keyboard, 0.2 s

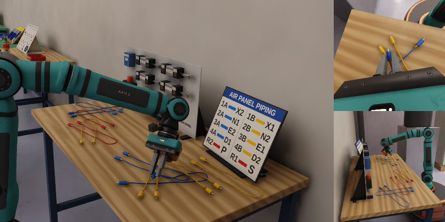R -11 553 983, -25 83 -49, -90 -1 44, 13. Base. Camera 617, 2 32 95, 100 -5 0

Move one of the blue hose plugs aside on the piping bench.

> d27 f3 s13 k1 q10 x3
